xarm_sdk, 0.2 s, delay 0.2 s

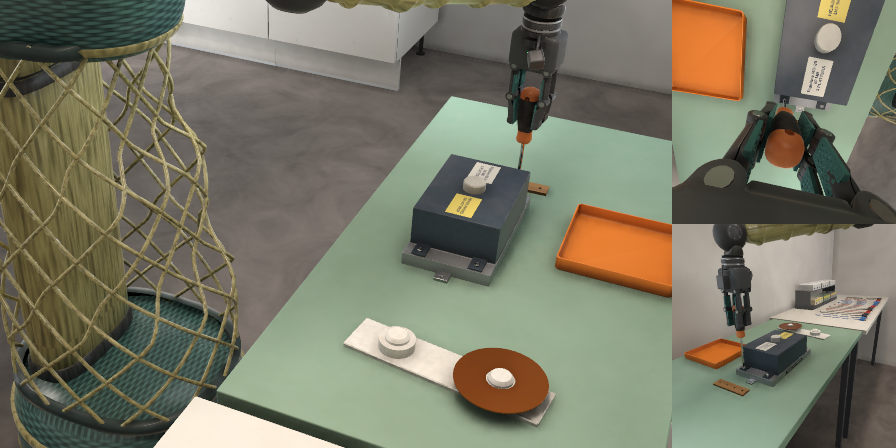R 834 94 1011, 0 0 -100, -99 13 0, 30. Camera 1088 -1362 1701, -32 78 -54, 92 40 3
arm.set_servo_cartesian([833.9, 94.2, 1011.4, -179.8, 0.3, -97.2])
arm.set_gripper_position(231)

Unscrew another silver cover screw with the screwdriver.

arm.set_servo_cartesian([833.4, 93.5, 1011.6, -179.9, -0.1, -144.0])
arm.set_gripper_position(161)
